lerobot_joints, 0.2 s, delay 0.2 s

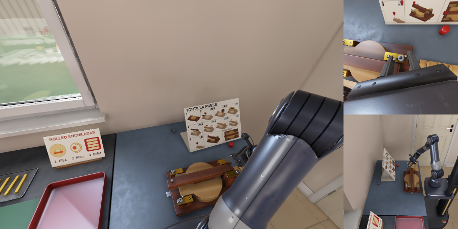R joints 61 33 106 49 49 59, 359 -272 950, 53 23 -82, 41 -91 0, 39. Torso joints 527. Base. Camera 23 132 1566, 77 -20 -61, -25 -97 0
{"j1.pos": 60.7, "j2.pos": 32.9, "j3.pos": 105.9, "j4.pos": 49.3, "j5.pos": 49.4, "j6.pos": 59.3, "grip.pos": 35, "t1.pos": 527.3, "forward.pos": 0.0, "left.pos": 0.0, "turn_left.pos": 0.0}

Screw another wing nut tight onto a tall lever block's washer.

{"j1.pos": 58.8, "j2.pos": 28.7, "j3.pos": 113.8, "j4.pos": 59.6, "j5.pos": 36.2, "j6.pos": 67.4, "grip.pos": 25, "t1.pos": 527.0, "forward.pos": 0.1, "left.pos": 0.0, "turn_left.pos": 0.0}
